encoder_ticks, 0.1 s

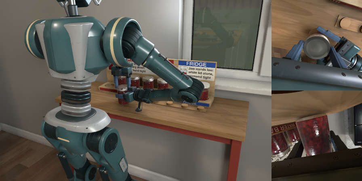R joints 28 47 -78 107 -6 12 -138, 344 2 58, 27 95 -18, -96 28 0, 68. L joints 91 13 -109 109 84 -72 -83, 342 -5 104, 0 0 -100, 0 -100 0, 71. Torso joints 472. Base. Camera -659 -641 531, 82 45 -36, 47 -88 -5
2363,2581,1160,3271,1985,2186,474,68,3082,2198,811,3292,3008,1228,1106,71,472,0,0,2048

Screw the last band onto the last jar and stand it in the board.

2382,2576,1147,3250,1948,2224,518,57,3081,2196,800,3289,3007,1241,787,61,475,0,0,2048
